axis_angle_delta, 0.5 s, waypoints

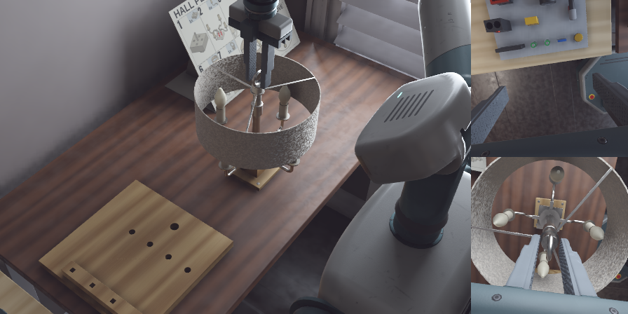R 542 -327 294, 0 0 -100, -100 4 0, 30. L 388 488 358, 0 0 -100, 0 -100 0, 128. Base. Camera -60 542 1127, 42 -56 -71, -79 -61 0

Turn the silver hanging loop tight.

right position: -1.4 0.2 8.0; rotation: -0.19 -0.80 0.56 0.1; gripper: 5.6
left position: -0.1 0.0 0.0; rotation: 0.30 -0.95 -0.02 0.1
base: 0.0 0.0 0.0
